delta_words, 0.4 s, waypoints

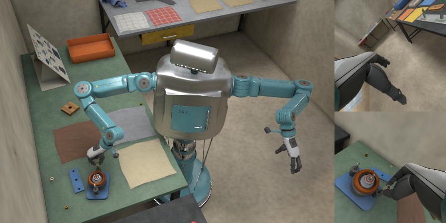R -307 1383 919, 0 100 -1, -99 0 -13, 3, tips 15 34 124, 16 59 126, 6 45 63. L 585 1229 845, 0 100 0, -44 0 90, 96, tips 15 12 123, 21 -106 124, 4 -106 125. Base. Camera 1512, 2 73 68, 100 -3 0

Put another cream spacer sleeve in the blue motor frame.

R right 1 down 3 away 1 close 3t501506499i501493498m500500501 L right 0 B500500500
